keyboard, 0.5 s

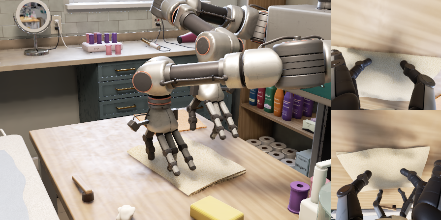R 111 422 1087, -8 99 -10, 59 -4 -81, 68, tips 0 -43 145, 23 102 129, 0 42 147, -23 102 129. L -7 472 988, 2 100 -3, -59 4 81, 67, tips 0 44 145, 23 -100 132, 0 -41 146, -23 -103 129. Base. Camera 506, 0 32 95, 100 -1 0

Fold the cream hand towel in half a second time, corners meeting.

L> f5
